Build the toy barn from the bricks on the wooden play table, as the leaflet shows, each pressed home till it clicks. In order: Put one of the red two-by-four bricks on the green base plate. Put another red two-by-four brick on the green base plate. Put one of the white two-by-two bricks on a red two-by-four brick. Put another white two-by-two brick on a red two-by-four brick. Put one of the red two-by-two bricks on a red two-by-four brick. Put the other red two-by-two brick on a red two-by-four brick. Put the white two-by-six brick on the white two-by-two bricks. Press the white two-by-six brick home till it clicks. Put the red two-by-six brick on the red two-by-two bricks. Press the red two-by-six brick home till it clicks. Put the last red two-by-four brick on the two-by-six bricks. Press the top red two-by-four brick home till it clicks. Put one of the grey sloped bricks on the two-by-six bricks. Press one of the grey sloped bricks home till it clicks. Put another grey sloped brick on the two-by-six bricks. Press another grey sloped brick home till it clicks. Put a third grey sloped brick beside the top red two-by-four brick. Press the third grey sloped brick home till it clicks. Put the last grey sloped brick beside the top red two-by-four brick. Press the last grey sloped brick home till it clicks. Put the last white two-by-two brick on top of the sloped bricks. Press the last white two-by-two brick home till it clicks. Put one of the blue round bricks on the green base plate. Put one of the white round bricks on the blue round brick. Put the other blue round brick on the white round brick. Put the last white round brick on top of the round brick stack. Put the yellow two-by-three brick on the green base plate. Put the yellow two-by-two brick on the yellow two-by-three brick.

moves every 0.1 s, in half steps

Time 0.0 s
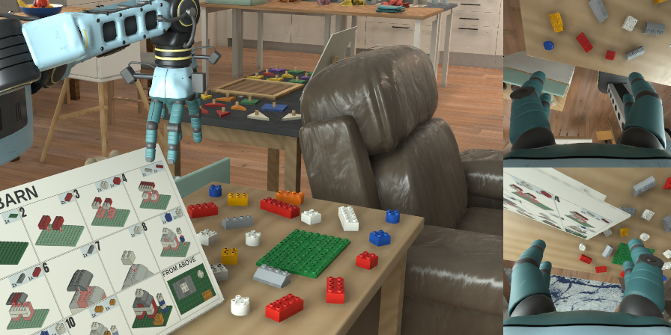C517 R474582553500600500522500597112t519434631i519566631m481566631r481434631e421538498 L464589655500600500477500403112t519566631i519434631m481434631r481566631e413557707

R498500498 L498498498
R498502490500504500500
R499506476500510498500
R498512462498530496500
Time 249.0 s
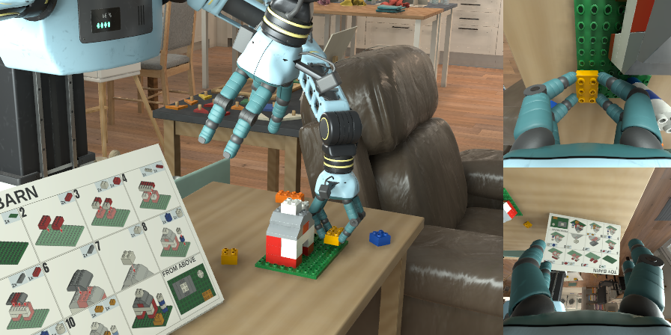C517 R504558487464592516459500409112t519434631i519566631m481566631r481434631e448502494 L548643608500600500409500541024t519520629i519479630m481480631r481520630e521549669

hold
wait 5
L500502500
L500506498500500498500
L498508498
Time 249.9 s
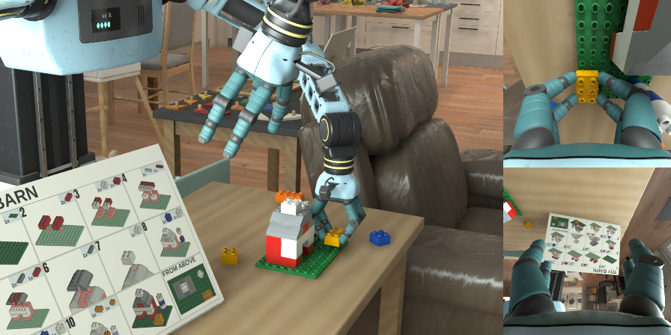C517 R504558487464592516459500409112t519434631i519566631m481566631r481434631e448502494 L548644608500600500409500541024t519520629i519479630m481480631r481520630e521549668

L498506500
L498506500
L498506500
L498508500
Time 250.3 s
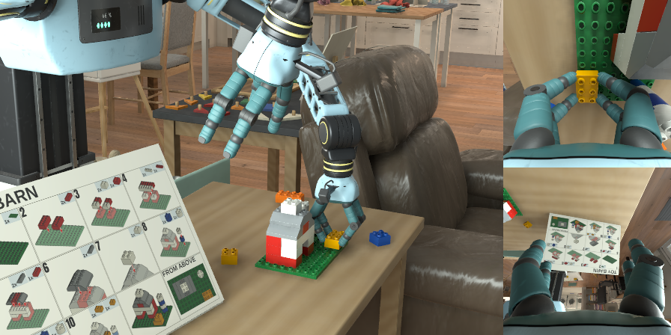C517 R504558487464592516459500409112t519434631i519566631m481566631r481434631e448502494 L548645608501600500409501541024t519520629i519479630m481480631r481520630e521550668

L498508500
L498512502
L498516502
L498520502
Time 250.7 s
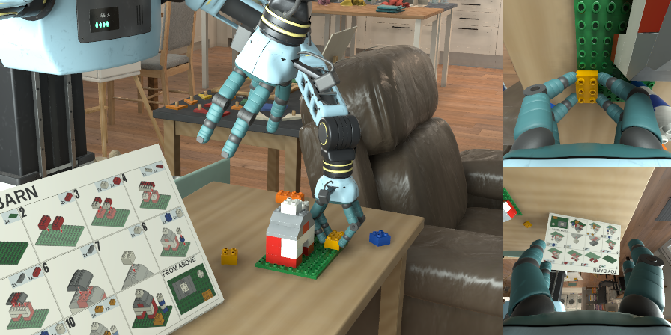C517 R503558487465592516459501409112t519434631i519566631m481566631r481434631e448502494 L548645607501600500409501541024t519520629i519479630m481480630r481520630e521550667

L498524502
L498522502
L498518502
L498512502
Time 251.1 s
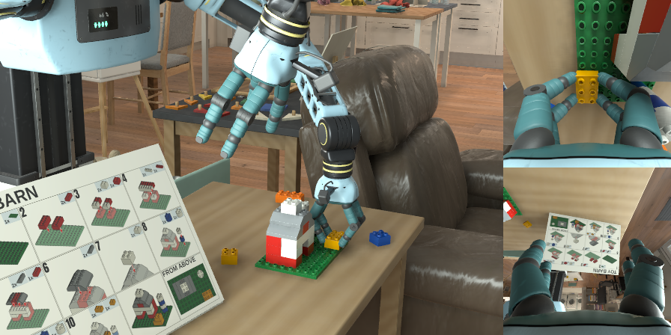C517 R503558487465592516459501409112t519434631i519566631m481566631r481434631e449503495 L548645607501600500409501541024t519520629i519480630m481480630r481520630e520550667

L498508502
L498506502
hold
hold
hold
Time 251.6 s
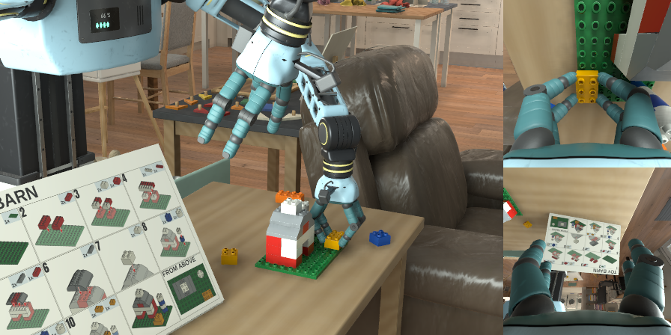C517 R504558487465592516459500409112t519434631i519566631m481566631r481434631e448503495 L548645607501600500409501541024t519520629i519480630m481480630r481520630e521550667

L498498502
L498492502
L498486502
L498484500
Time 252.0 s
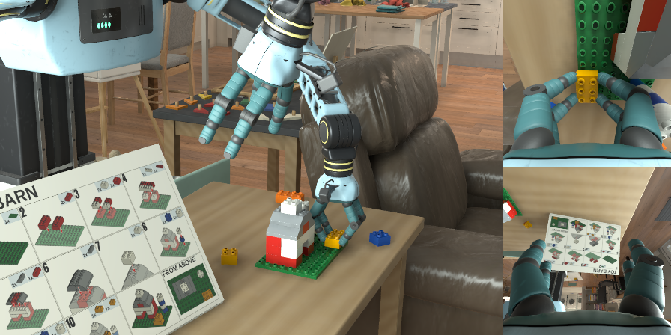C517 R504558487464592516459500409112t519434631i519566631m481566631r481434631e448502495 L548644608501600500409501541024t519520629i519480630m481480630r481520630e521550668

hold
hold
hold
hold
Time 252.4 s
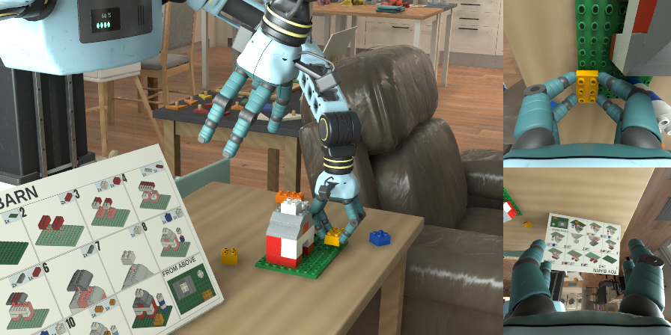C517 R504558487464592516459500409112t519434631i519566631m481566631r481434631e448502494 L548643607501600500409501541024t519520629i519480630m481480630r481520630e521549669

hold
hold
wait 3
L496502502
L496504502
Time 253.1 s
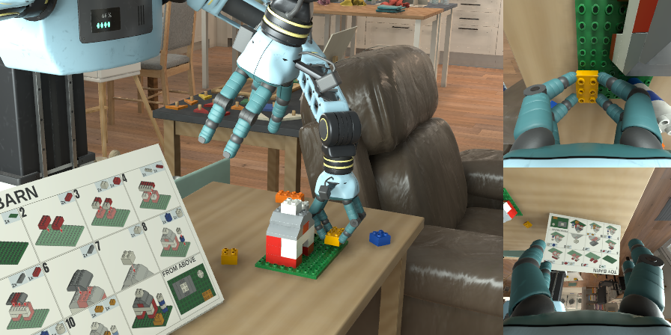C517 R504558487464592516459500409112t519434631i519566631m481566631r481434631e448502494 L548643608501600500409501541024t519520629i519480630m481480630r481520630e521549669

L496506502
L498506502
L498506502
L498506502
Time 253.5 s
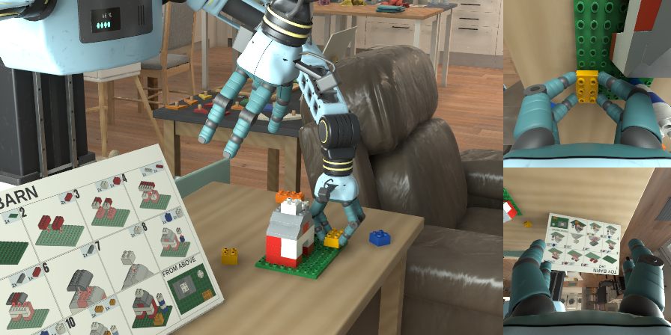C517 R504558487464592516459500409112t519434631i519566631m481566631r481434631e448502494 L548644608501600500409501541024t519520629i519480630m481480630r481520630e520550668

L498508500
L498510500
L498512500
L496514502
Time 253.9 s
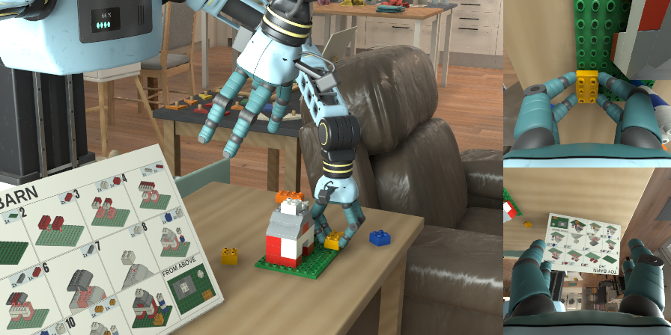C517 R504558487464592516459500409112t519434631i519566631m481566631r481434631e448502494 L548645608501600500409501541024t519520629i519480630m481480630r481520630e520550668

L496518502
L496520502
hold
L498510502
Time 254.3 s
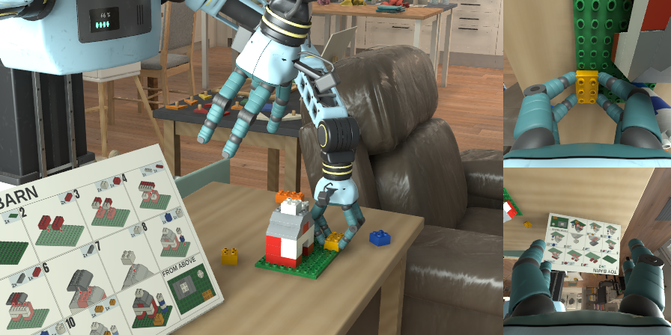C517 R504558487465592516459501409112t519434631i519566631m481566631r481434631e448502495 L548646608501600500409501541024t519520629i519480630m481480630r481520630e520551667

L498504502
L498500502
L498498502
hold
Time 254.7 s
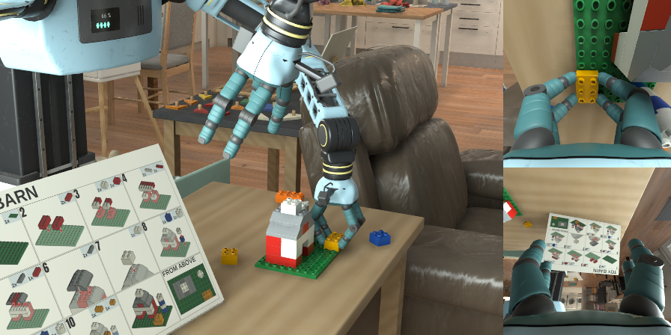C517 R504558487464592516459500409112t519434631i519566631m481566631r481434631e448503495 L548646608501600500409501541024t519520629i519480630m481480630r481520630e520551668

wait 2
Lt500486495i500524490m500524490r500476490
Lt500501500i500501500m500501500r500501500
Lt500502500i500498500m500498500r500502500
Lt500504500i500496500m500496500r500504500
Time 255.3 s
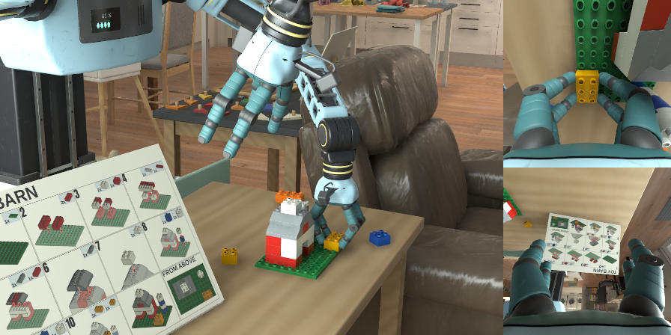C517 R504558487464592516459500409112t519434631i519566631m481566631r481434631e448502494 L548646608501600500409501541029t519522629i519478631m481478631r481523630e520551668

hold
hold
Li500498500m500497500r500502500
Lt500501501i500498500r500502500
L498488500t500502501i500498500r500502500
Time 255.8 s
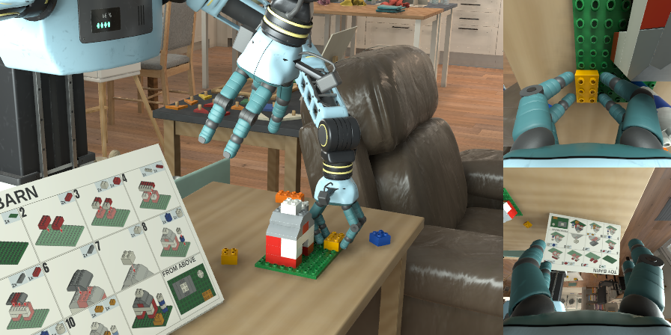C517 R504558487464592516459500409112t519434631i519566631m481566631r481434631e448502494 L548646608501600500409501541035t519525630i519474630m481474631r481526630e520551668

L498470500t500502501
L498438500t500507501i500494500m500494500r500507500
L496402498500496500500r500506501
L486374497500490500500e510446536
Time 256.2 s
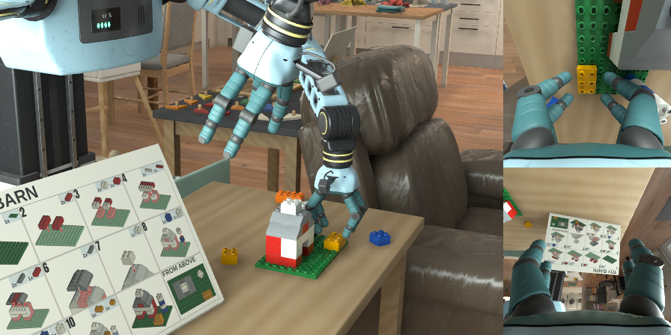C517 R504558487464592516459500409112t519434631i519566631m481566631r481434631e448502494 L548638608501600500409501540045t519531631i519470630m481469631r481531631e521547671

L464358492500482500500
L429372483500476500500i500498501r500501500
L389406475502474502500
L359444468502472502500
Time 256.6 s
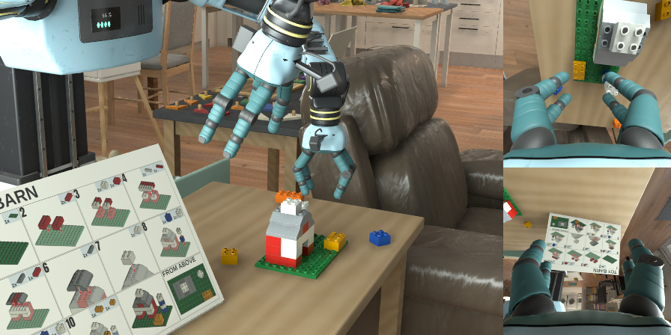C517 R504558488464592516459500409112t519434631i519566631m481566631r481434631e448502494 L538617605502600499404502529050t519533631i519467631m481467631r481533631e521539678

L341474465502472502500
L335494463500472502500
L333510463500472504500e500548454
L349532468500474504500
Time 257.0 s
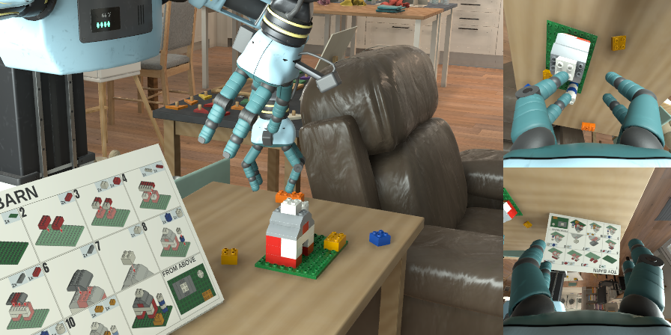C517 R504558487464592516459500409112t519434631i519566631m481566631r481434631e448502494 L512614599501600500401501514050t519533631i519467631m481467631r481533631e521545674

L377560475500476502500
L415578482500482502500
L448584490498488502500
L474574497498492502500
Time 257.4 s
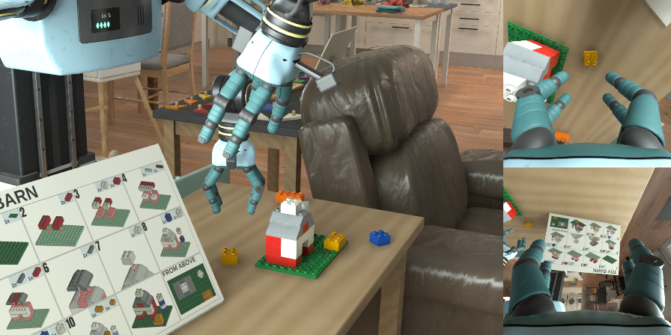C517 R504558487464592516459500409112t519434631i519566631m481566631r481434631e448502495 L496626595500600501400500502050t519533631i519467631m481467631r481533631e518555666

L488558501
L496536502
L498518502
hold
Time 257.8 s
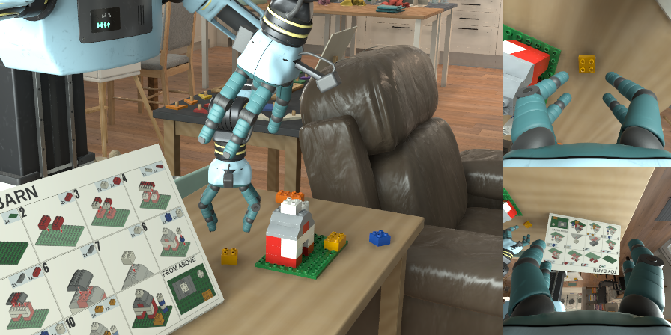C517 R504558487464592516459500409112t519434631i519566631m481566631r481434631e448502494 L494633595500600500400500500050t519533631i519467631m481467631r481533631e516558666

hold
hold
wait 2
L500512500
L500528500
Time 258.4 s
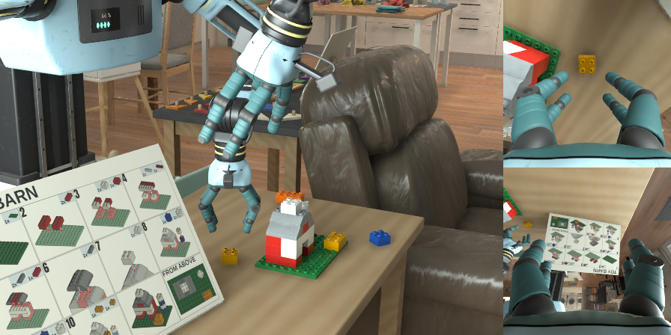C517 R504558487464592516459500409112t519434631i519566631m481566631r481434631e448502494 L494634595500600500400500500050t519533631i519467631m481467631r481533631e516558666

L498546502e495512488
L498558502e493514486
L500556502500502498500
L500550502t500496500i500504500m500503500r500496500
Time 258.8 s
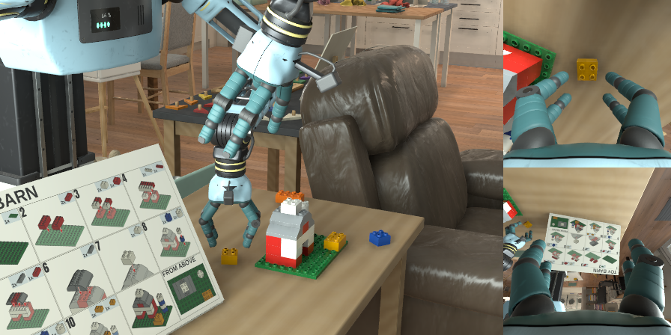C517 R504558487464592516459500409112t519434631i519566631m481566631r481434631e448502494 L494643595500600500400500500050t519533631i519467631m481467631r481533631e515560664

L498538500t500493499i500511498m500510499r500489498
L498528502t500496500i500505500m500504500r500495500
Lt500488500i500512500m500512500r500488500
Lt500496499i500505499m500505499r500495499
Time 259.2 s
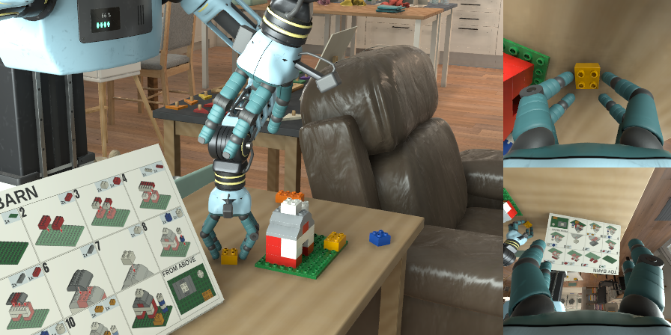C517 R504558487464592516459500409112t519434631i519566631m481566631r481434631e448502494 L494648595500600501400500501035t519526631i519475631m481474631r481525631e513562663

Lt500485495i500523492m500523492r500477492
Lt500501500i500499500m500504500r500496500
Lt500502501i500498501m500501502
Lt500492498i500514496m500505499r500495499
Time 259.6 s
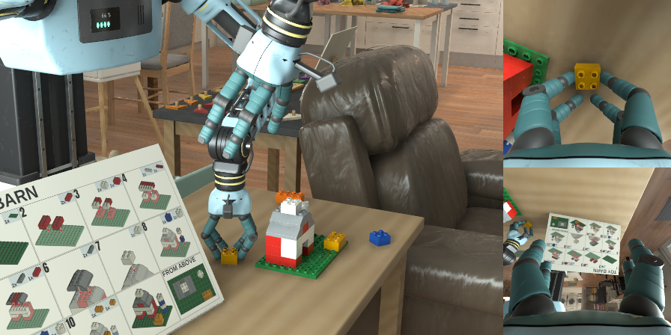C517 R504558487464592516459500409112t519434631i519566631m481566631r481434631e448502494 L494648595500600500400500501030t519523631i519477631m481485629r481514629e513562663

Lt500479492i500532485m500524487r500475487
Lt500470484i500544471m500537473r500462473
Lt500471486i500542473m500528480r500472479
L500496500i500542474m500526482r500474482
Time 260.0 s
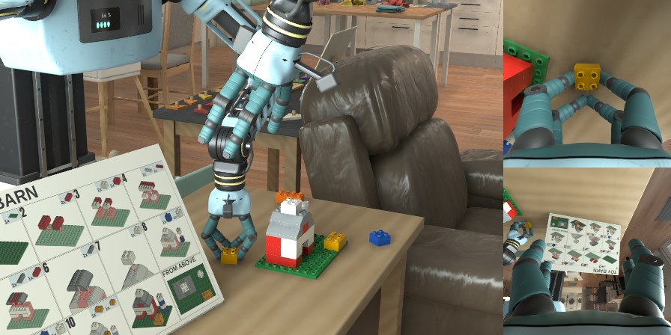C517 R504558487464592516459500409112t519434631i519566631m481566631r481434631e448502494 L494648595500600500400500501024t519520629i519480630m481495625r481504625e513562663

L500482500t500473488i500541475m500525484r500475483
L498460500t500474489i500541476m500524485r500476484
L498424500i500540477r500477484
L500390500500504500500t500475490i500539478m500523485
